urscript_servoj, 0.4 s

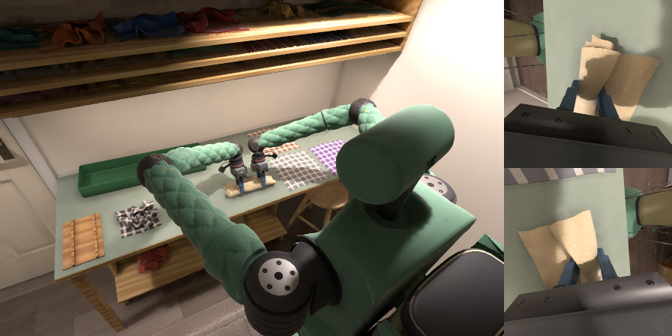R joints 87 37 -115 92 108 -76 -33, 723 -179 25, -41 4 -91, -90 13 41, 34. L joints 86 13 -113 79 111 -78 -39, 741 -61 26, -41 4 -91, 90 -14 -41, 34. Torso joints 699. Base. Camera -77 426 1045, 61 -41 -68, -52 -85 4
servoj([1.5227, 0.6373, -2.0129, 1.6064, 1.8852, -1.3224, -0.5723]) # right
rq_move(177) # right
servoj([1.4953, 0.2326, -1.9796, 1.3829, 1.9407, -1.3610, -0.6724]) # left
rq_move(177) # left
set_torso([0.699])
set_base([0.000, 0.000, 0.0000])

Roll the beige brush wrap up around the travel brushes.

servoj([1.4813, 0.5944, -1.9859, 1.4773, 2.0505, -1.4745, -0.6677]) # right
rq_move(182) # right
servoj([1.4530, 0.1878, -1.9597, 1.2388, 2.0914, -1.5282, -0.7636]) # left
rq_move(181) # left
set_torso([0.702])
set_base([0.000, 0.000, 0.0002])
